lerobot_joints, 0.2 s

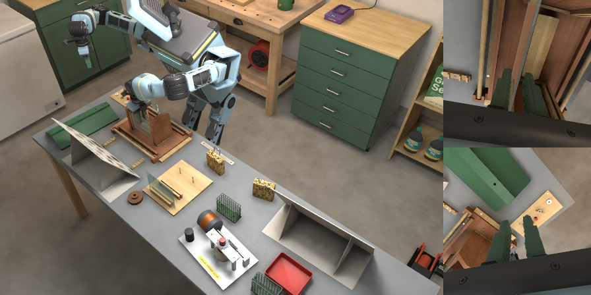R joints 144 72 -100 115 -74 103 76, 408 -375 316, 0 0 -100, -54 -84 0, 19. L joints 132 14 -113 110 -79 67 1, 399 18 152, 0 0 -100, -100 0 0, 17. Torso joints 431. Base. Camera 1178 1343 1440, -50 -49 -72, -68 73 -3
{"right_j1.pos": 144.1, "right_j2.pos": 71.9, "right_j3.pos": -99.9, "right_j4.pos": 114.5, "right_j5.pos": -73.6, "right_j6.pos": 103.3, "right_j7.pos": 76.2, "right_grip.pos": 17, "left_j1.pos": 132.1, "left_j2.pos": 13.6, "left_j3.pos": -113.1, "left_j4.pos": 110.5, "left_j5.pos": -79.1, "left_j6.pos": 66.9, "left_j7.pos": 1.0, "left_grip.pos": 16, "t1.pos": 430.5, "forward.pos": 0.0, "left.pos": 0.0, "turn_left.pos": 0.0}

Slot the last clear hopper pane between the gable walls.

{"right_j1.pos": 144.1, "right_j2.pos": 71.8, "right_j3.pos": -99.9, "right_j4.pos": 114.5, "right_j5.pos": -73.6, "right_j6.pos": 103.2, "right_j7.pos": 76.2, "right_grip.pos": 17, "left_j1.pos": 135.2, "left_j2.pos": 15.1, "left_j3.pos": -110.0, "left_j4.pos": 110.6, "left_j5.pos": -75.0, "left_j6.pos": 70.3, "left_j7.pos": 0.2, "left_grip.pos": 16, "t1.pos": 430.7, "forward.pos": 0.1, "left.pos": 0.2, "turn_left.pos": 0.0}
